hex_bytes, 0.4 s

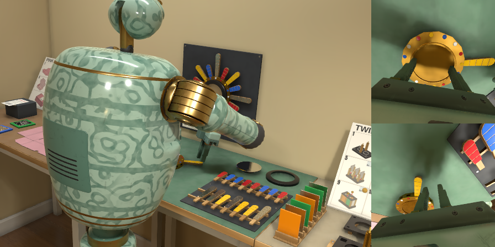R 90 615 1451, -25 97 -6, 31 1 -95, 23. L -51 639 1508, 0 100 1, 92 0 -40, 80. Base. Camera 667, 1 31 95, 100 -5 0

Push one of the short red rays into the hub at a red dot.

90DAF47B27067EF487C9A8047FB801819805971353800800800
